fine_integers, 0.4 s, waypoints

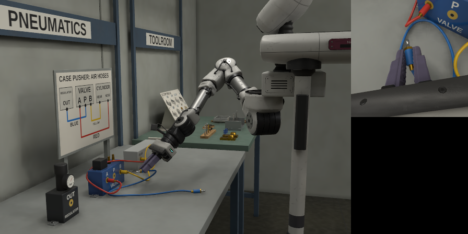R 651 144 88, 53 58 -62, 73 -68 -1, 13. Base. Camera 131 1395 468, 30 -94 -14, -95 -30 -1
65075,14403,8760,-23386,-10113,-11203,1254,0,0,0

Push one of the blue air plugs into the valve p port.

67213,14221,8767,-26083,-5543,-12527,0,-2,-1,-1
